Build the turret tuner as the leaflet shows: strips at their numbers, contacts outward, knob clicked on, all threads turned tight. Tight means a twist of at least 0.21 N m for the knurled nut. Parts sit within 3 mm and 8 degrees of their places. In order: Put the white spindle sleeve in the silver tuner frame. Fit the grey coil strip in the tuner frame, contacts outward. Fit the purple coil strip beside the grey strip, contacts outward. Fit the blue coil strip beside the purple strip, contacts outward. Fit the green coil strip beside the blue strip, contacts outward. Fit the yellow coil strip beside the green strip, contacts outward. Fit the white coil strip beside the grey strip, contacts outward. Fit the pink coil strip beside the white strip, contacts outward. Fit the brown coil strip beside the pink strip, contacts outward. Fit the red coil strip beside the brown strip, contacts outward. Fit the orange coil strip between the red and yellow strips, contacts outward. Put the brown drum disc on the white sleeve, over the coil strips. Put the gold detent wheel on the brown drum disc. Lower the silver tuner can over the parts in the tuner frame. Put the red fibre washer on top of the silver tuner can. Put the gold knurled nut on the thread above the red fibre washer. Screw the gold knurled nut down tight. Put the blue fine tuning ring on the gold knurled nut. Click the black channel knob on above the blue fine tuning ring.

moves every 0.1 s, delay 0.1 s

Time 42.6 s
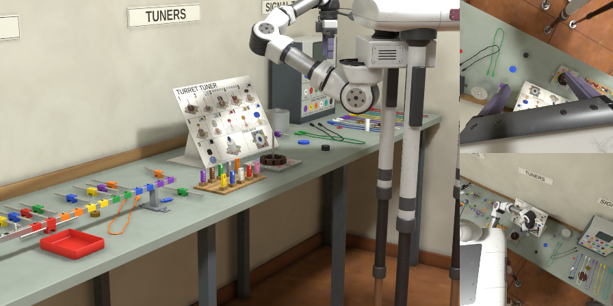C514 R588575898500600500501500400110e530553840

hold
B499498497
B497494488
B494489475
B491484462
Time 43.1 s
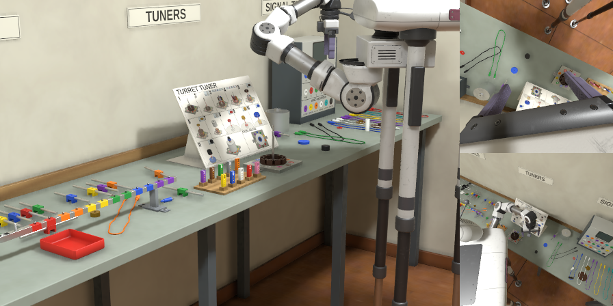C514 R591575901500600500499500400110e531553843

B489479451
B486474442
B484471434
B482469428
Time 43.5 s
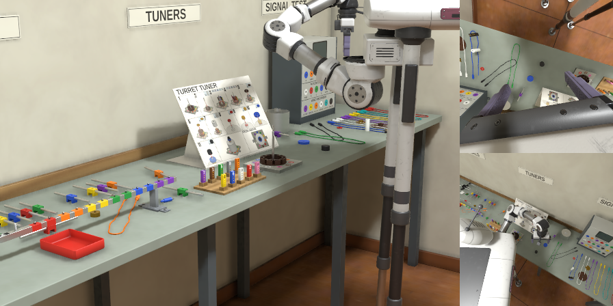C514 R612575920500600500484500401110e542553868

B482468425
B481467424
B482467424
B482469427
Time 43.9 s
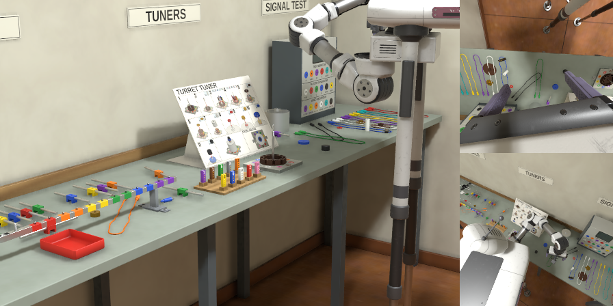C514 R647575941500600500463500407110e567553906

B484471433
B486474441
B488478450
B490483460
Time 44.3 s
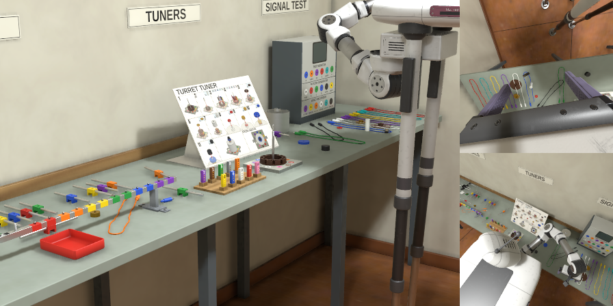C514 R680575954500600500446500416110e596553935

B494488472
B497494485
hold
hold
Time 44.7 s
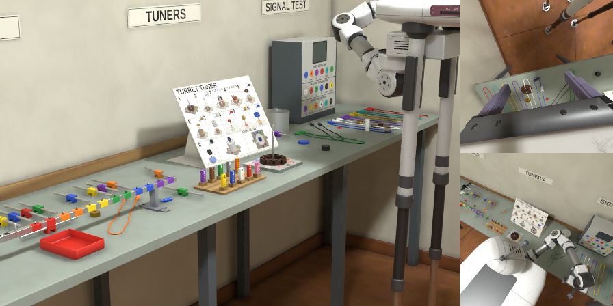C514 R693575956500600500440500420110e611553946

hold
hold
hold
hold
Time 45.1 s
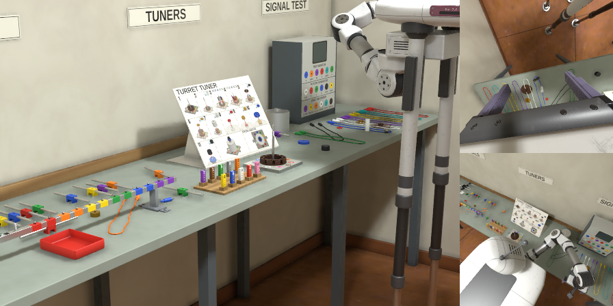C514 R693575956500600500440500420110e611553946

R491508507499499498493
R481518516497497496482
R470527525496495494500e465520490
R465532529496494493475e460521484
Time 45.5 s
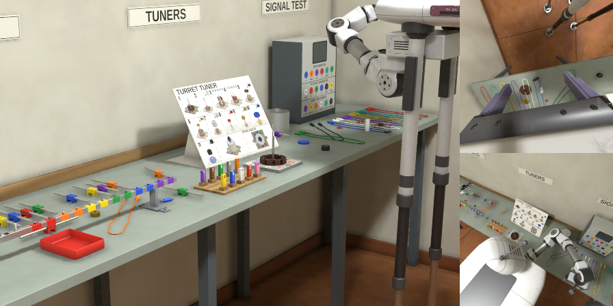C514 R688580960504600497442500418099e606557946

R463535531496494493500e460517479
R462536532495494493488e465520481
R461535533495494492500e470527485
R461535532496494492489
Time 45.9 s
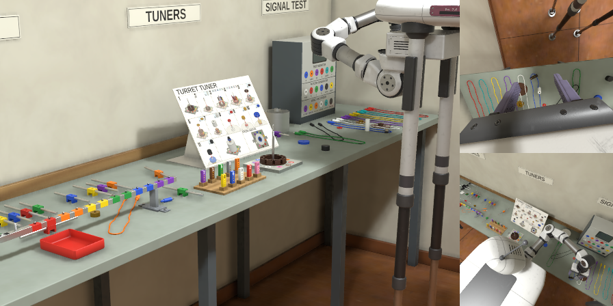C514 R672595974514599491450500413069e590565939

R462536532497494492500
R463537531497494492492
R467541528497495493500
R471544524497496494495
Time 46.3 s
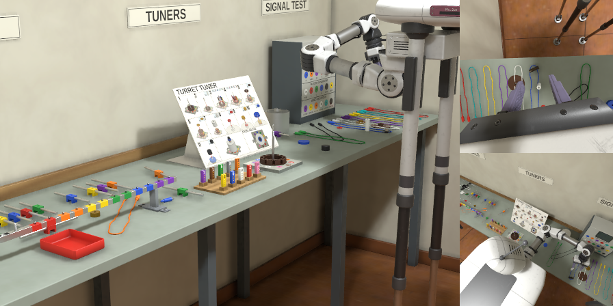C514 R656611987527595487457500409050e580580934

R477548519498496496500
R482550515499497497500
R488550510500498498500
R493547506500499498500
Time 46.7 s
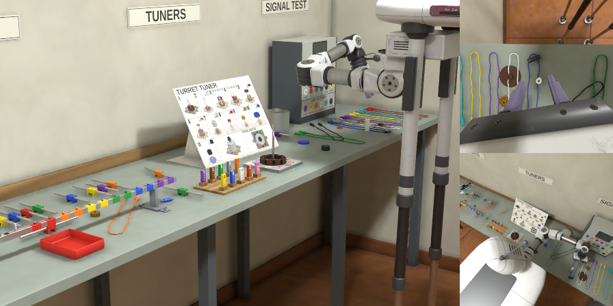C514 R647631995534593486462500408045e577594931

R497538503
R499527501500500500497
R500513500500499501497
R500504500500500501497
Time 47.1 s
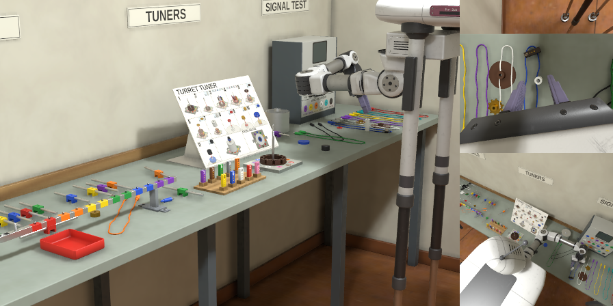C514 R646646996535593486462500407045e576603930

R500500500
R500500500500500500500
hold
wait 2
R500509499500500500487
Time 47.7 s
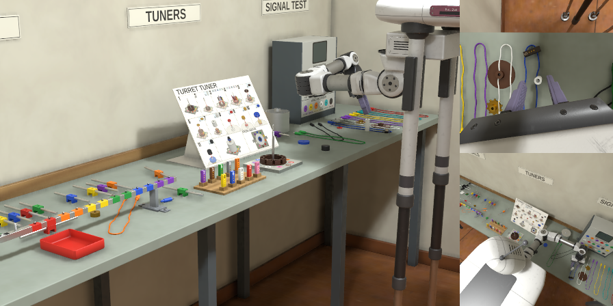C514 R646646996535593486462500407042e576603930

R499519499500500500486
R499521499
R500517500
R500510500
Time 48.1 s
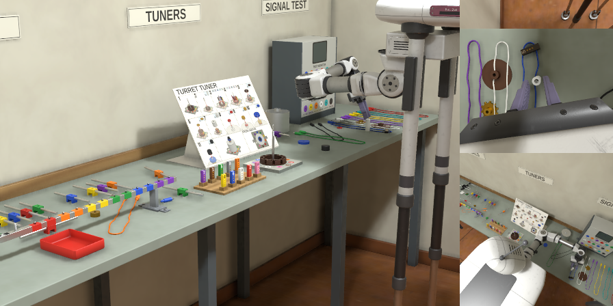C514 R646652995535593486462500407028e576606929

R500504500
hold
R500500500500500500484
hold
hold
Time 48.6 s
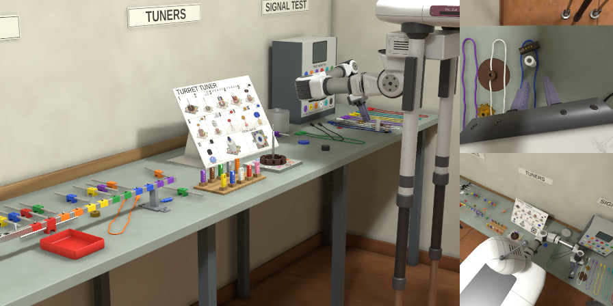C514 R646655995535593486462500407028e576607929

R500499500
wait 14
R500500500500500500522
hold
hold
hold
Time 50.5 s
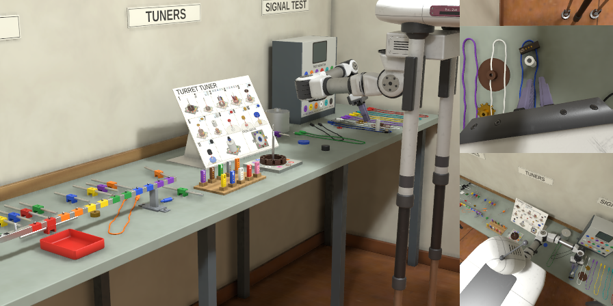C514 R646654995535593486462500407012e576607929

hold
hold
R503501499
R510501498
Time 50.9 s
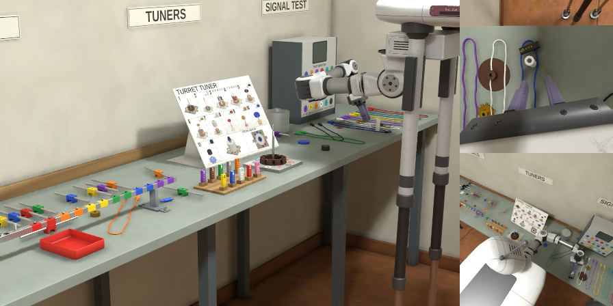C514 R646654995535593486462500407034e576607929

R516501496
R518500495
R517500495
R515500495
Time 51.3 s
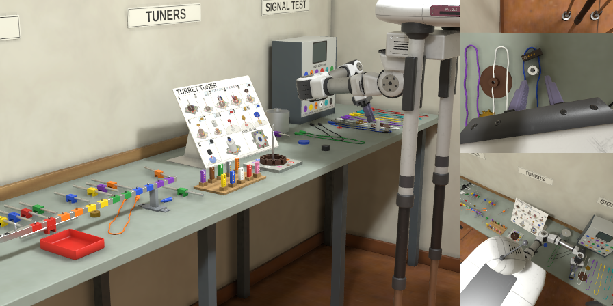C514 R651655994535593486462500407034e577607930

R512500495
R506500497
hold
hold
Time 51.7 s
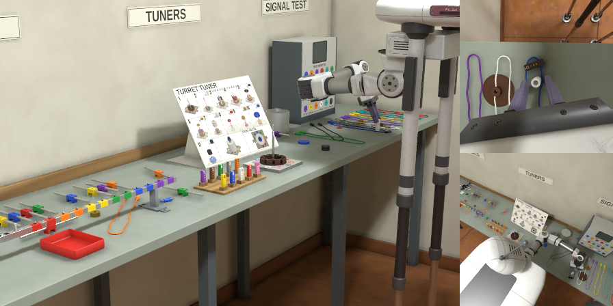C514 R656655992534593486462500407034e578608932

R500500500500500500478
hold
hold
hold
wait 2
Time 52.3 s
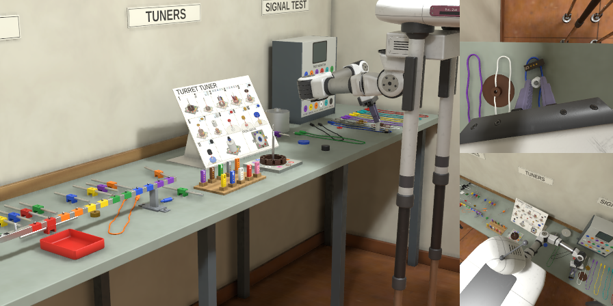C514 R656655992534593486462500407017e578608932

hold
R500500501500500500494
hold
R500500500
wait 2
R499485499
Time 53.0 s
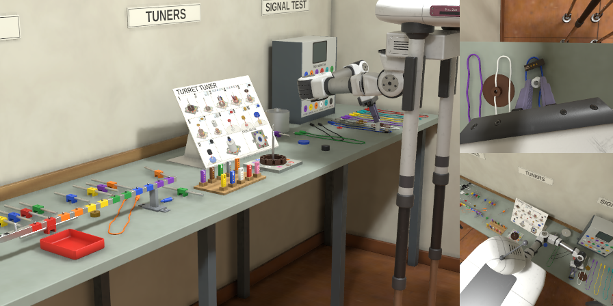C514 R656655992534593486462500407017e578608932

R497469496
R487459485500498500500
R477459473500497500500
R467469462500496500500
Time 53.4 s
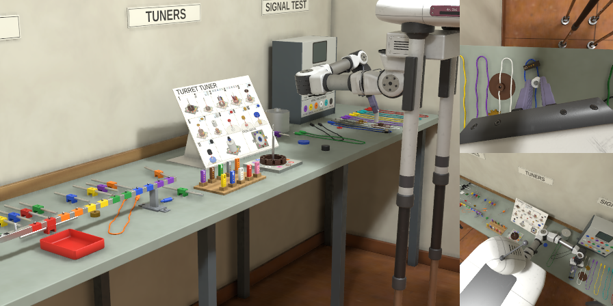C514 R652642988535593487464500407017e576602930

R462480455499495500500
R459487452499495500500
R458488452499495500500
R458488452499495500500e481507439
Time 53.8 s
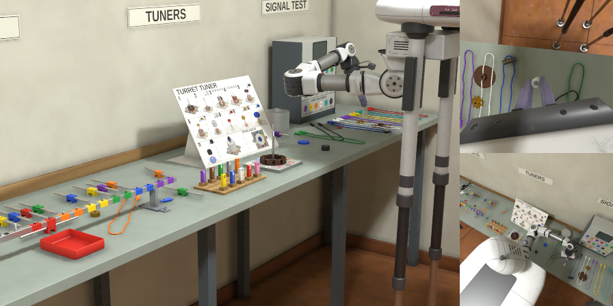C514 R636633970536593490471501404017e563599910

R459487452499495500500e485506437
R459488452499495500500e490502436
R459488452499495500500e494485430
R459487452500495500500e500482428
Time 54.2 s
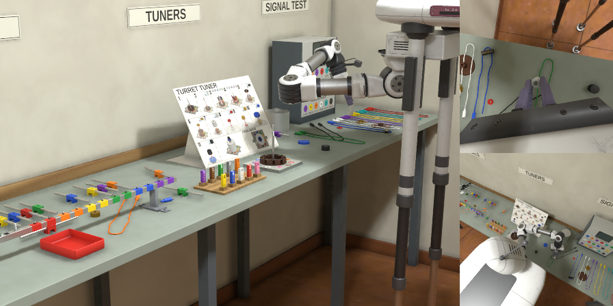C514 R619628950537593492478500402017e556601883

R459487452500495500500e506477426
R459488453499495500500
R458487453499495500500e519474431
R459487453500495500500e526466433
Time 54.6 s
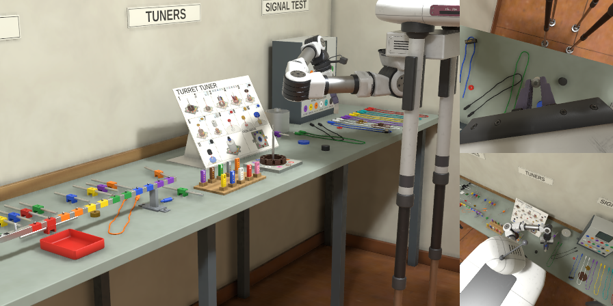C514 R601622930537593495486500401017e557594853

R459487452500495500500e531468437
R459487452499495500500e533472447
R459487453499495500500e536467454
R459487453500495500500e539462461
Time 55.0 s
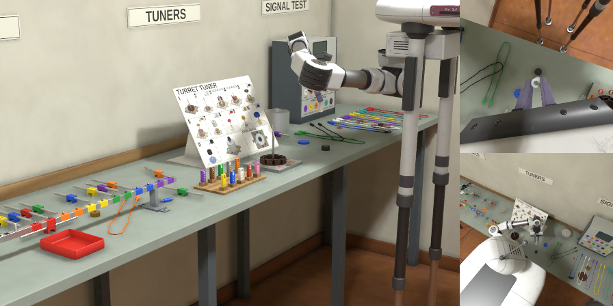C514 R583617910537593498494500400017e569581826

R459487453500495500500e535471469
R459487453499495500500e528482477
R459487453499495500500e525482483
R458487453500495501500e520487487
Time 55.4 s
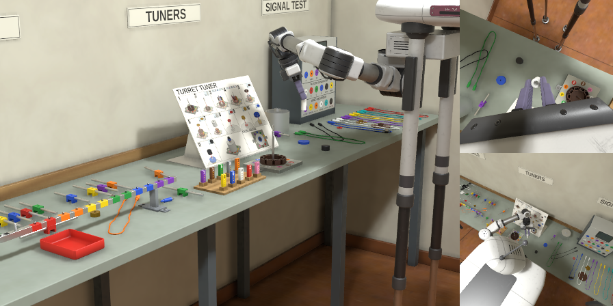C514 R566611890538592501501500400017e584569812

R458487453500494501500e513497490
R459488454499495500500e511489496
R460491455499495500500e508485500
R464503460499495501500e502497500
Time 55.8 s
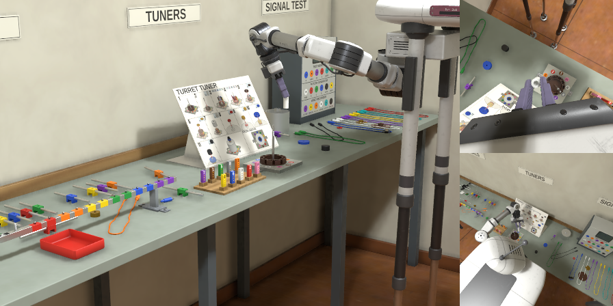C514 R548606871538592504509500400017e591565807

R470518467500496501500e497512497
R482527481e496515497
R492525493
R498516500
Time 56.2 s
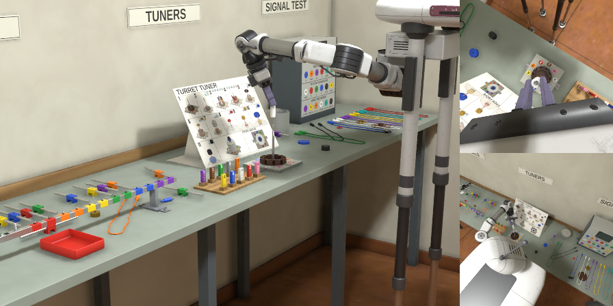C514 R538613859538593506514501401017e591566806

hold
hold
hold
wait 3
R502503498499500499500
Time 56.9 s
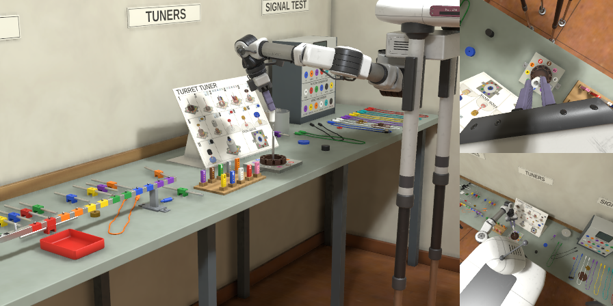C514 R538616859537593505514500401017e590568806

R504507496498500499500
R503510497e502498499
R501512499499500500500e502496500
R500513500e501495501
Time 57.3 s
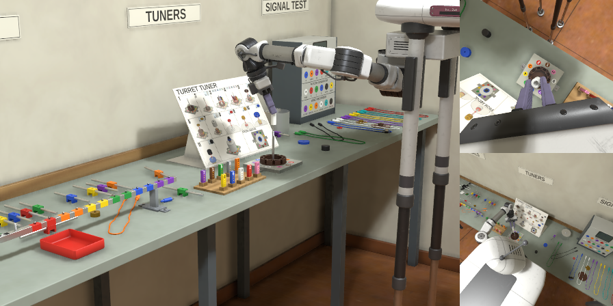C514 R539619858538592504514498401017e591568806

R500513500e500497501
R499512500
R500512500
R500513500
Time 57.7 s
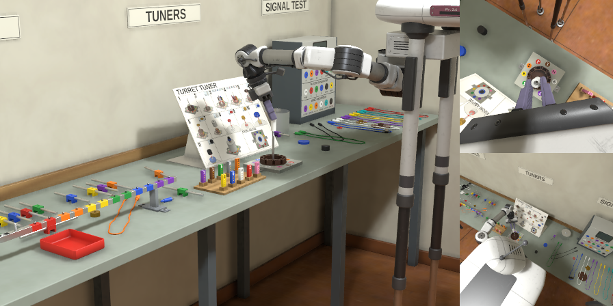C514 R539624858538592503514498401017e591567806

R500514500
R500517500
R500521500
R499528500
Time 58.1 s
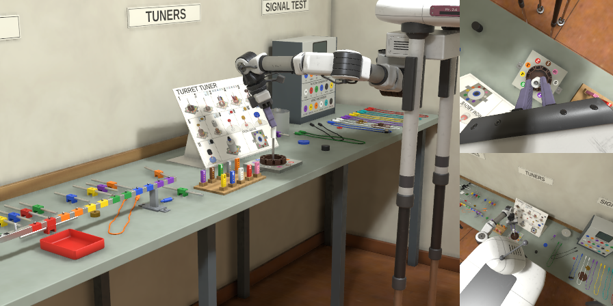C514 R539631858538592503513498401017e591571805

R500535500e497515498
R500537500e498514498
R500535500
R499525500
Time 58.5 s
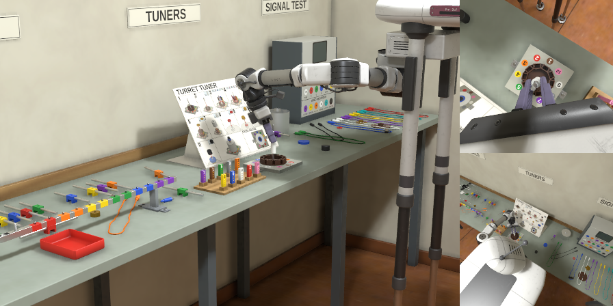C514 R539645858538592503513498401017e589577804

R500515500
R500506500
hold
hold
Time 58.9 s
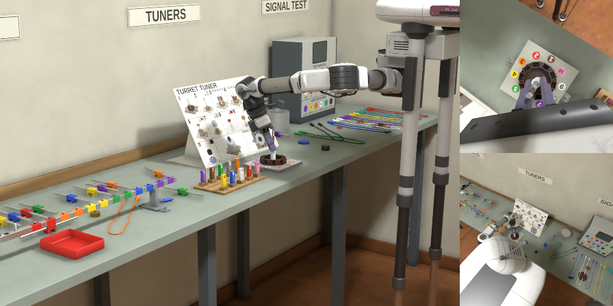C514 R539651858538592503513498401017e588580804

R500500500500500500512
hold
hold
hold
hold
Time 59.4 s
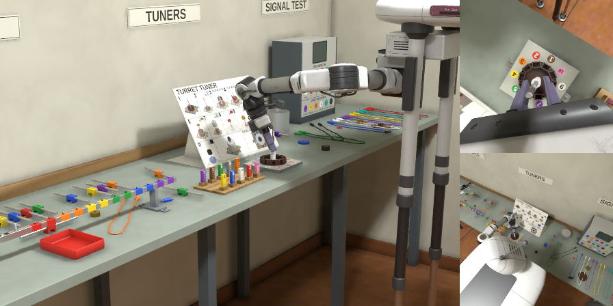C514 R539651858538592503513498401029e588581804

hold
R500485500
R500468500
R500451499500499500500
R499443498500495500500
